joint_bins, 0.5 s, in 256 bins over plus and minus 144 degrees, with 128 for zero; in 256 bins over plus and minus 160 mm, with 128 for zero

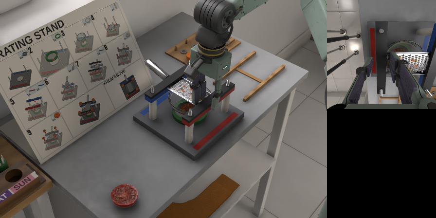R joints 25 111 -70 128 -61 92 0, 466 241 126, 0 0 -100, 96 29 0, 38. Torso joints 584. Base. Camera -204 772 882, 63 -38 -68, -51 -86 0

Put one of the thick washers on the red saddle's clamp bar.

133 129 130 122 130 132 128 75 128 128 128 128
